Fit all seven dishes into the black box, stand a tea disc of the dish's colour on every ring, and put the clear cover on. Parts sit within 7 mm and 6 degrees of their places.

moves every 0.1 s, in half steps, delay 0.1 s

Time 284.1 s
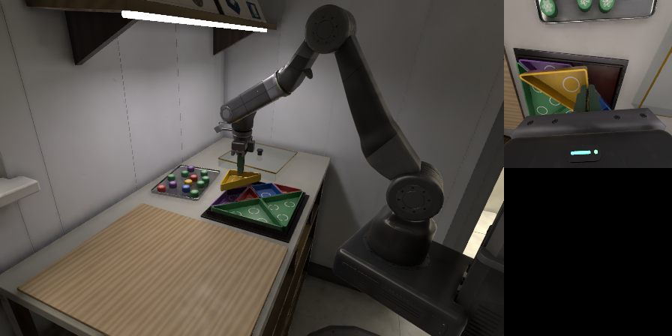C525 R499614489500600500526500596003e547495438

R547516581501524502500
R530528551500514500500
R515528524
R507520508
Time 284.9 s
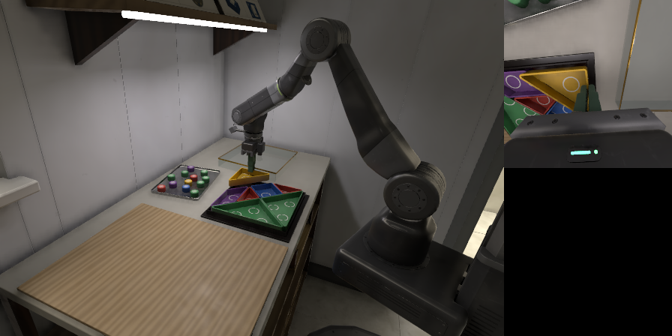C525 R506621502500600500538500593003e547500448

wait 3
R501498497
hold
R501498497
hold
hold
R501500497
R504504499
R504506499499500503500
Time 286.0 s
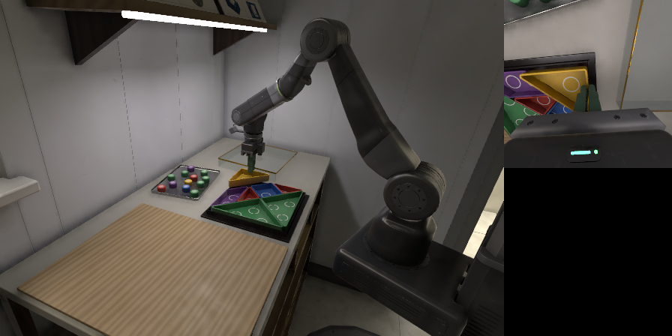C525 R506622502500600500538500593003e547500448

R503508497
R503508497
R501508497
R501508497
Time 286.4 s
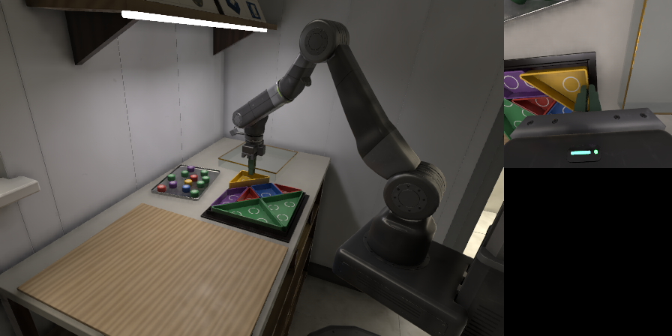C525 R506624502500600499538501593003e547501448

R501508497
R501508497501500502500
R501508497
R502508499
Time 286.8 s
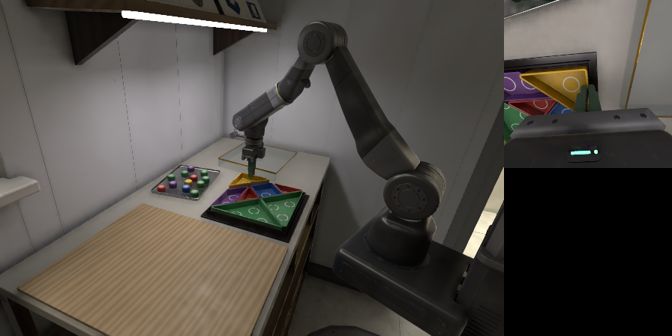C525 R506626501499600500538501593003e546502449

R502510499
R502510499
R501508497
R501506497
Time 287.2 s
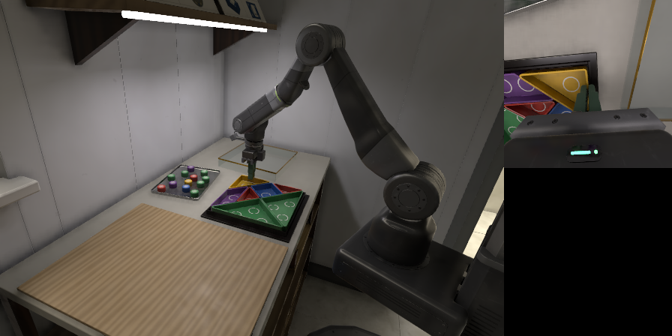C525 R506628501499600500538501593003e545503450

hold
R502498499
hold
hold
R502498499500500500539
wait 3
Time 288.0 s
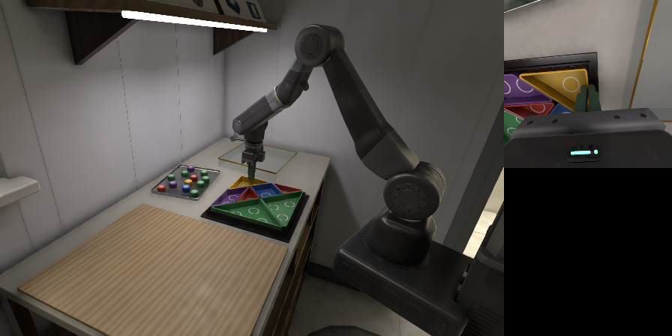C525 R506629501499600499538501593003e545503450

hold
hold
hold
hold
R500488500
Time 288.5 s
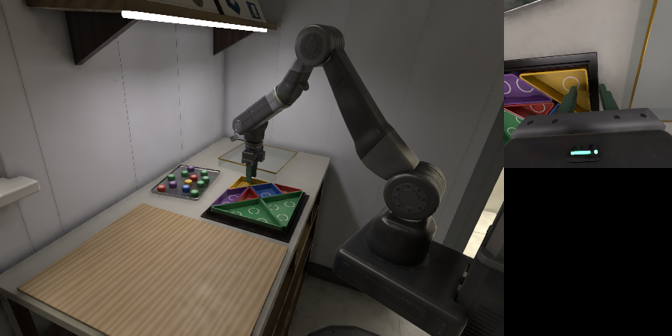C525 R506629501499600499538501593042e545503450

R500466500
R484448491
R455444475
R427456462
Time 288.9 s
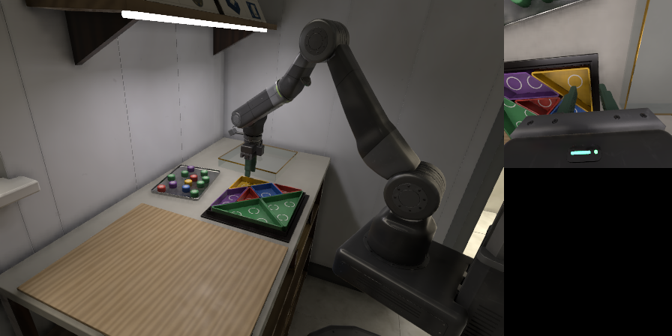C525 R502620499499600499538501593042e546500446

R411476453
R404492449
R402498449
R402498449500500500500
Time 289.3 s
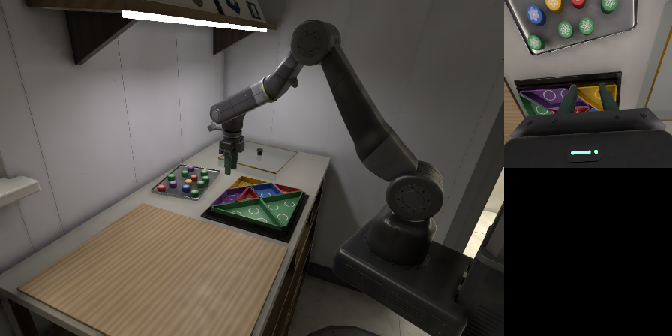C525 R481617488499600500538501593042e537503439

R403500451
R407506452500500500500
R412516454
R431526465
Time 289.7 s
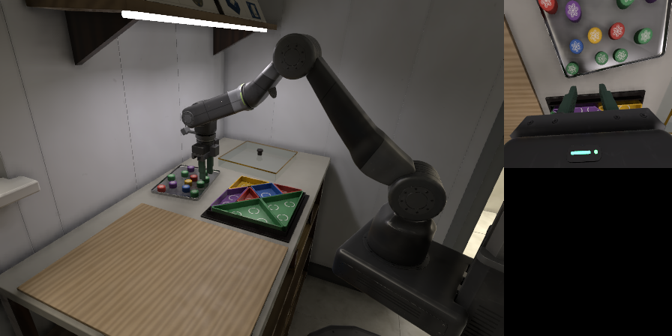C525 R460619478500600500538500593042e526512433

R461536480
R487532492
R499520498
R502510499
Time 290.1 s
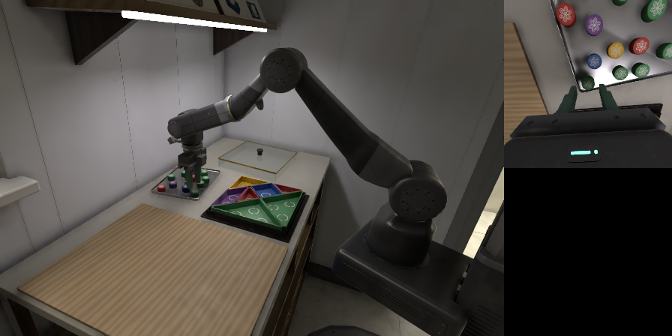C525 R455625475500600500538500593042e521518433

R502506499
hold
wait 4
R504498501
hold
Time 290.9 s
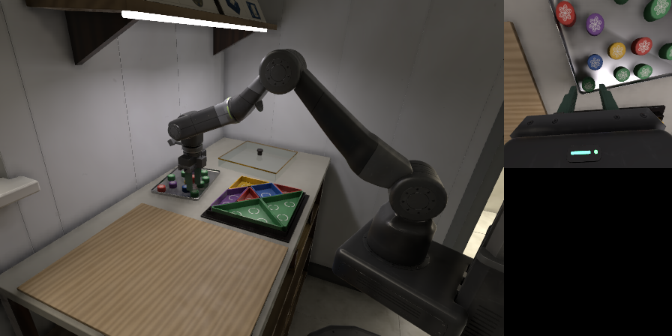C525 R455626475500600500538500593042e521518433

hold
hold
R504512501
R504526501
R504530501
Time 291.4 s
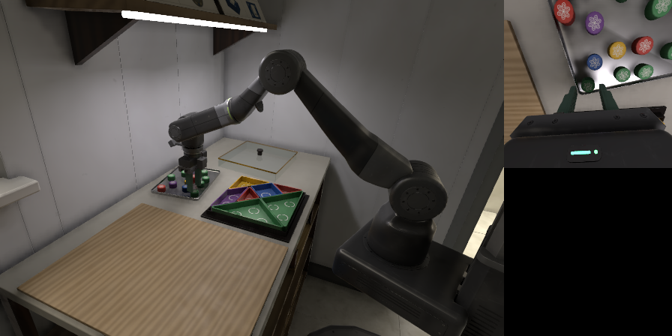C525 R455628475500600500538500593042e521518433

R503522501
R503512501
hold
hold
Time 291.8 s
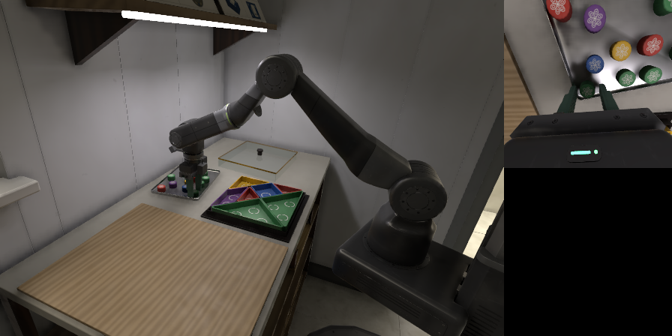C525 R455633475500600500538500593042e519521434

hold
R502498499500500500483
hold
hold
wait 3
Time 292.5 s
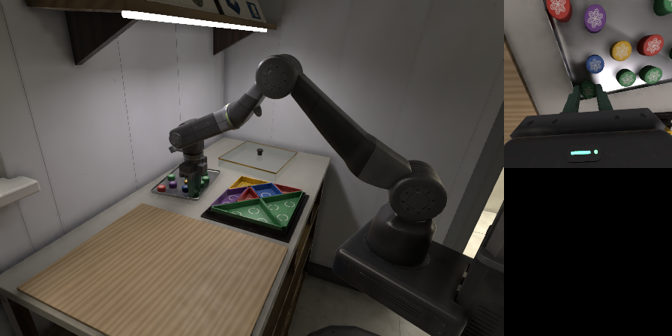C525 R455633475500600500538500593029e519521434

R504482499
R504454499
R521432493
R550420480
R584432467
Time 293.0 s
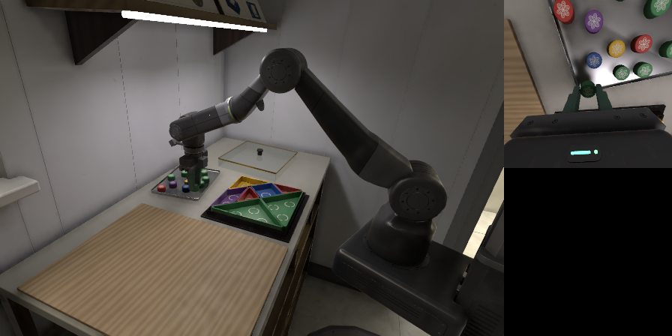C525 R458623474500600500538500593029e526511431

R606462457
R617486453
R621496452
R620498450
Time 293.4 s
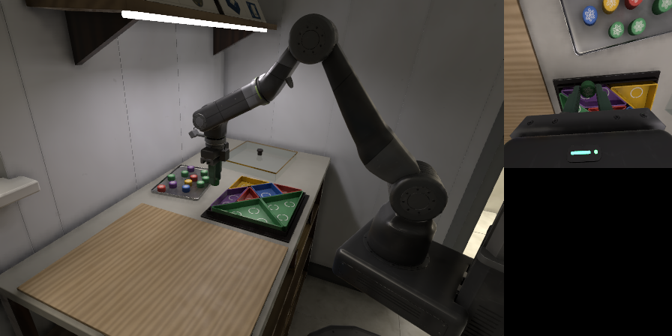C525 R481615465499600500538500593029e542494425

R620498450
R620498450
R620498450
R618502450
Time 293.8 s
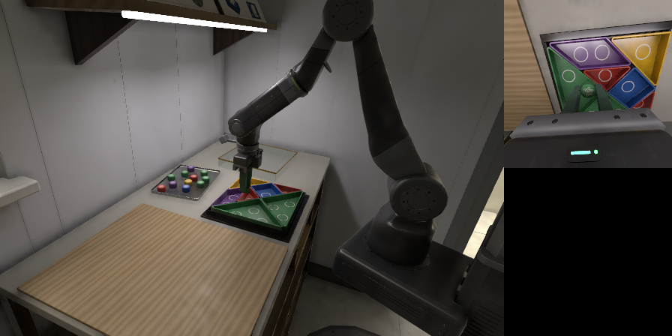C525 R507615454500600500538500593029e557484419

R617508453
R598522459
R565540473
R533550486
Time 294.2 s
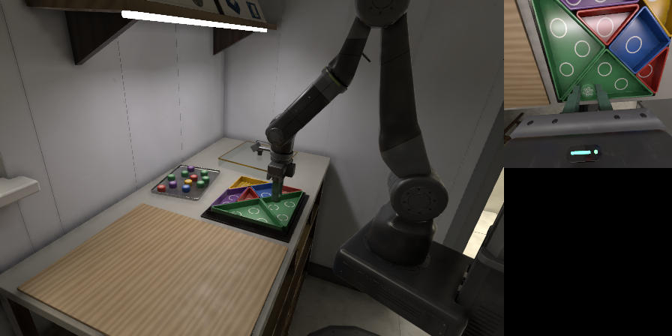C525 R530619445500600500538500593029e564480416

R513552495
R504542499
R500530500
R500518500
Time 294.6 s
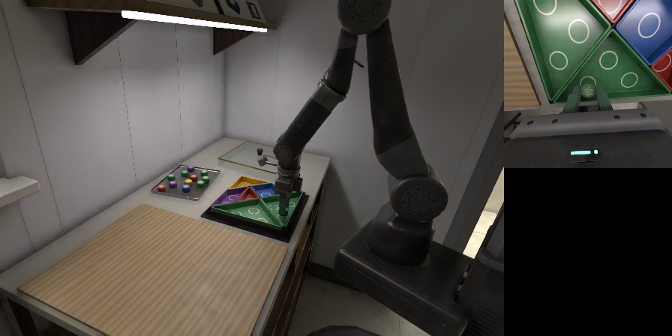C525 R533629444500600500538500593029e555485419

hold
hold
hold
R502498499500498500513
